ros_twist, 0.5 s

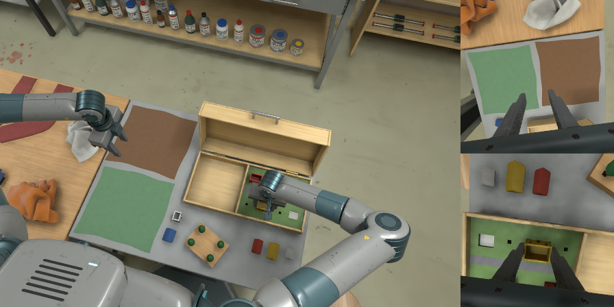R 474 -255 55, -1 0 -100, 1 100 0, 55. L 494 275 254, 0 0 -100, 100 1 0, 49. Base. Camera 137 -209 1265, 39 10 -92, 26 -97 0

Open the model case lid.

right_twist: {linear: {x: -0.001, y: 0.000, z: -0.001}, angular: {x: 0.00, y: 0.00, z: 0.00}}
right_gripper: {position: 0.050}
left_twist: {linear: {x: 0.000, y: 0.000, z: 0.000}, angular: {x: 0.00, y: 0.00, z: 0.00}}
left_gripper: {position: 0.049}
cmd_vel: {linear: {x: 0.000, y: 0.000}, angular: {z: 0.000}}
